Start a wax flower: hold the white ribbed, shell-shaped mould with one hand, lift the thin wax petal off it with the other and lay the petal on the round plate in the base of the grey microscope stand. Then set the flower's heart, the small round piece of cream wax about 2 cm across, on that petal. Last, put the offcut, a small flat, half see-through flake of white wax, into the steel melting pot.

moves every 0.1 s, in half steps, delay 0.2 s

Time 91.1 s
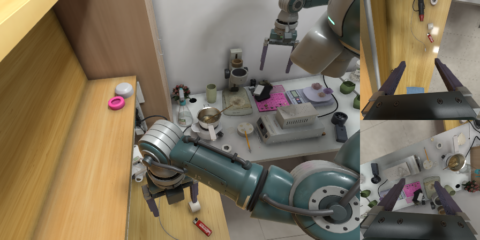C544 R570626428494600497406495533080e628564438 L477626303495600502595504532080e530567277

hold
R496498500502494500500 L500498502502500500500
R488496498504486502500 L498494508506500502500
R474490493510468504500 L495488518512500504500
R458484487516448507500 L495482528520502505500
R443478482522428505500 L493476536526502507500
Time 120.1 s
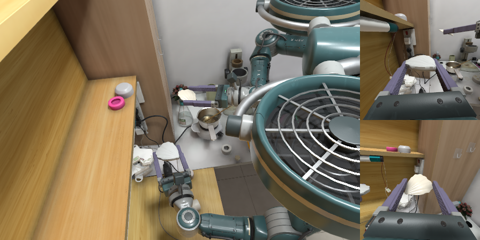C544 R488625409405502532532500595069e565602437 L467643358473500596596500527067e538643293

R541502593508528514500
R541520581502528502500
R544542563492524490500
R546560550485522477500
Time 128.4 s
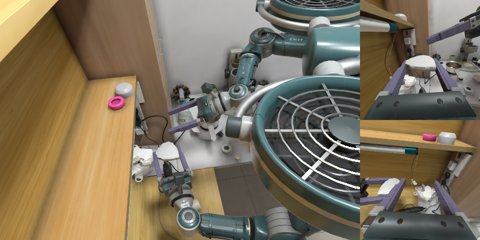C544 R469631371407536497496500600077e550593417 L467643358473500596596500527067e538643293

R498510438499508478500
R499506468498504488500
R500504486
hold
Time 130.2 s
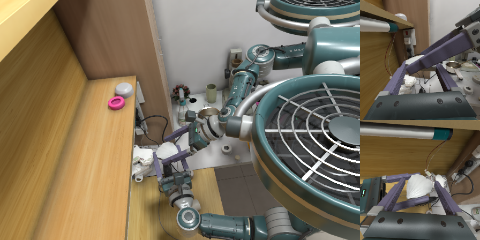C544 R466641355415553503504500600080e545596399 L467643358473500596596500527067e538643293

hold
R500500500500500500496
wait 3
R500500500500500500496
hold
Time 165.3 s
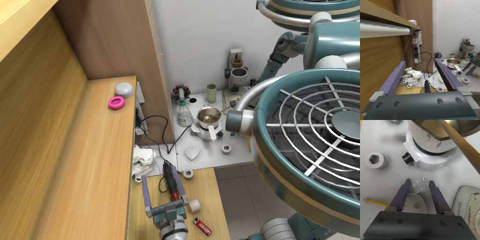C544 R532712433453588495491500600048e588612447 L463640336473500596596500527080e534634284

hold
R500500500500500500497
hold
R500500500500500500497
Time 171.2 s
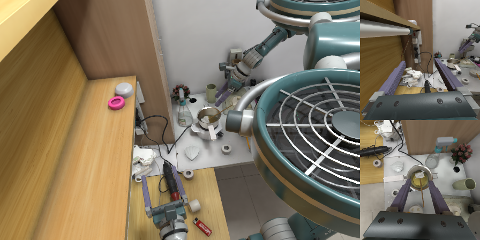C544 R516663435445583506511500599047e596592452 L463640336473500596596500527080e534634284

hold
hold
hold
hold
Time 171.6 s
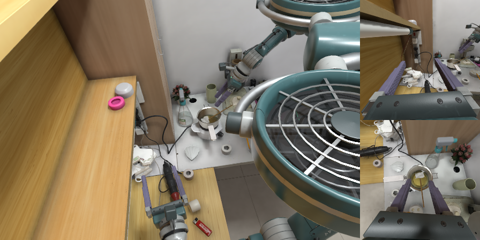C544 R516663435445583506511500599047e596592452 L463640336473500596596500527080e534634284

hold
hold
hold
hold
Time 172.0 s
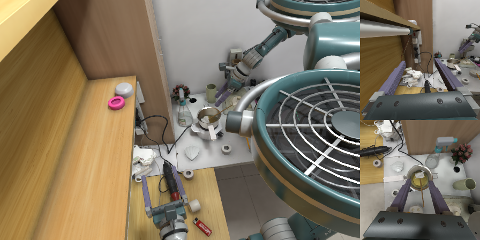C544 R516663435445583506511500599047e596592452 L463640336473500596596500527080e534634284

done
